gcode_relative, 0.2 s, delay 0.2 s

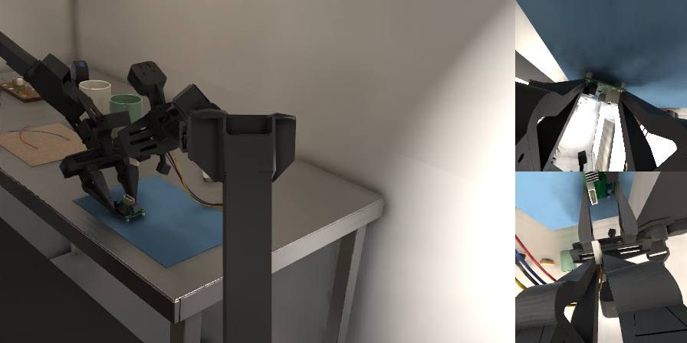R 321 80 121, 2 82 -58, -100 -2 -6, 5. L 306 90 19, -3 -75 -66, 100 -2 -2, 39. Camera -224 -704 520, 68 61 -41, 70 -71 9

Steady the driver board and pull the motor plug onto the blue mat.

T1 G91 G1 X0.6 Y-0.5 Z-13.2 A-6.3 B1.7 C-5.1 S0.2
T2 G91 G1 X32.4 Y11.1 Z12.8 A0.0 B0.2 C5.8 S33.9
